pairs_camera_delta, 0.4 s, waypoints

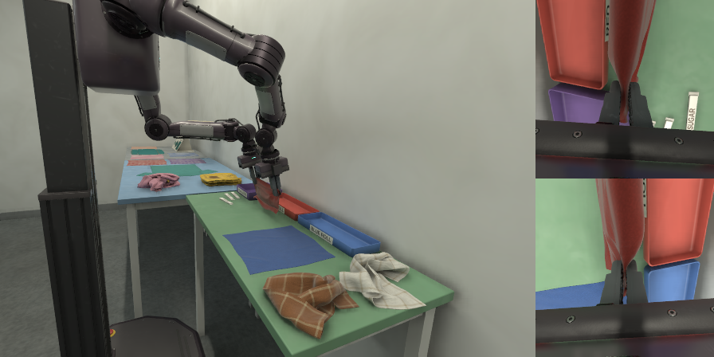R 34 50 1008, 18 93 30, 88 -29 37, 4. L -48 9 1181, 19 93 30, -88 30 -36, 9. Base. Camera 365, 3 -98 -21

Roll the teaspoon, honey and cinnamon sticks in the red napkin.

R: position x=+42 y=-10 z=+19 rotation rx=+2.0 ry=+0.9 rz=-3.9 grip=-1 | L: position x=+41 y=-10 z=+19 rotation rx=+1.8 ry=+0.8 rz=-3.4 grip=-1 | base forward=+0 left=+0 turn_left=+0.0
